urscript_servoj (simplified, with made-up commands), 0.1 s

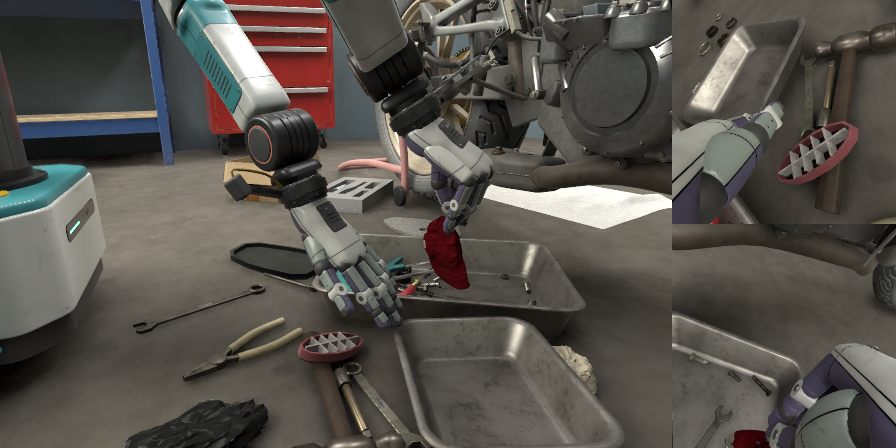R joints 57 28 -73 69 6 -57 116, 609 -179 155, 5 21 -98, 69 -71 -12, 0, tips 17 50 121, 21 59 122, 4 46 123, -13 48 120, -28 50 106. L joints 50 -21 -75 13 17 -18 13, 422 -162 54, -14 17 -98, -62 75 22, 26, tips 55 -104 74, 27 -141 91, 5 -149 97, -18 -141 93, -40 -120 81. Torso joints 15. Camera 282 -639 320, 31 90 -30, 94 -33 -2
right: servoj([0.9913, 0.4857, -1.2757, 1.2077, 0.0997, -1.0000, 2.0305])
right: rq_move(255)
right: set_thumb([0.017, 0.050, 0.121])
right: set_index([0.021, 0.059, 0.122])
right: set_middle([0.004, 0.046, 0.123])
right: set_ring([-0.013, 0.048, 0.120])
right: set_little([-0.028, 0.050, 0.106])
left: servoj([0.8644, -0.3661, -1.3138, 0.2330, 0.2935, -0.3114, 0.2276])
left: rq_move(183)
left: set_thumb([0.055, -0.104, 0.074])
left: set_index([0.027, -0.141, 0.091])
left: set_middle([0.005, -0.149, 0.097])
left: set_ring([-0.018, -0.141, 0.093])
left: set_little([-0.040, -0.120, 0.081])
set_torso([0.015])

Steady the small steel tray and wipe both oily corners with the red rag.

right: set_thumb([0.017, 0.062, 0.115])
right: set_index([0.021, 0.053, 0.121])
right: set_middle([0.005, 0.042, 0.120])
right: set_little([-0.028, 0.050, 0.107])
left: servoj([0.8654, -0.3665, -1.3118, 0.2354, 0.3032, -0.3267, 0.2173])
left: rq_move(186)
left: set_middle([0.005, -0.146, 0.100])
left: set_ring([-0.017, -0.141, 0.093])
